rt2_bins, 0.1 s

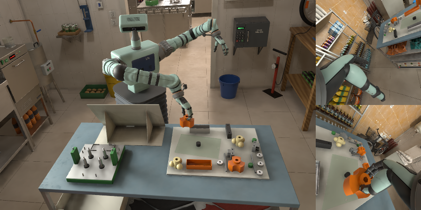R 631 -96 192, 1 0 -100, 99 -12 1, 29, tips 12 19 104, 20 60 105, 5 60 105. L 360 472 329, 0 0 -100, -100 0 0, 81, tips 13 10 103, 18 -89 104, 3 -89 105. Base. Camera 1509 -868 1003, -71 47 -53, 60 80 -9

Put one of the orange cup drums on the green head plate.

0 125 110 129 129 128 120 211 128 128 128 128 128 128 128 128 128 128 128 128 128 128 128 0 128 128 128 128 128 128 128 128 128 128 128 128
